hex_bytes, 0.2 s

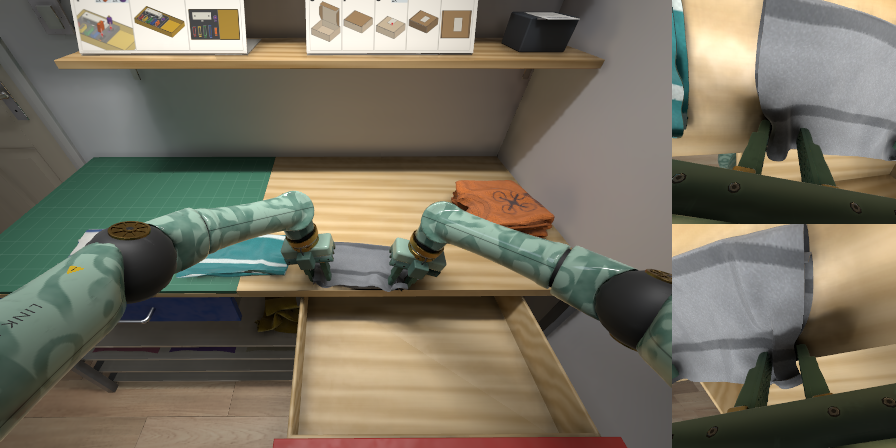R 154 572 409, -24 97 3, 96 24 -11, 30. L -39 572 427, 23 97 -3, 97 -24 -10, 31. Base. Head 0 43. Camera 1370, 0 68 73, 100 0 0

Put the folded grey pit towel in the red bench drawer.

805802805800800800C428018038077E87FD803C10800800800800800
